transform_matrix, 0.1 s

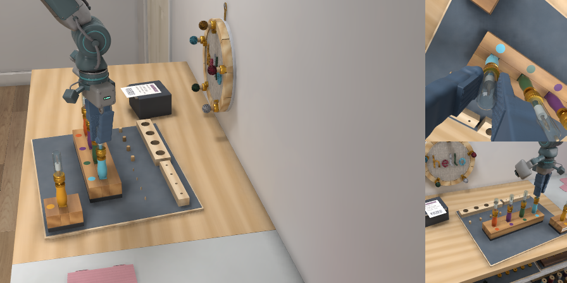R 491 140 172, 0 0 -100, -52 85 0, 16. Base. Camera 625 -1000 822, 11 86 -51, 99 -10 4
matrix: -0.853 -0.521 -0.002 0.491 -0.521 0.853 0.001 0.140 0.001 0.002 -1.000 0.172; gripper: 0.016
base: 0.000 0.000 0.000

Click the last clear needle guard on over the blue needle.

matrix: -0.853 -0.521 0.000 0.490 -0.521 0.853 0.002 0.141 -0.001 0.002 -1.000 0.163; gripper: 0.000
